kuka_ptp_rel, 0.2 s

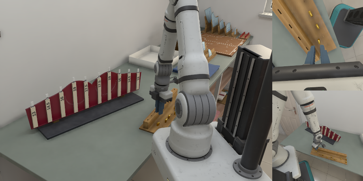R joints 93 27 137 1 16 -117, 43 -354 90, 0 0 -100, -39 92 0, 13. Torso joints 532. Base. Camera 461 682 768, -25 -85 -46, -97 26 4

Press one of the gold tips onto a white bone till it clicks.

PTP_REL {A1 -0.27, A2 1.85, A3 0.78, A4 -2.01, A5 -2.81, A6 -2.93}
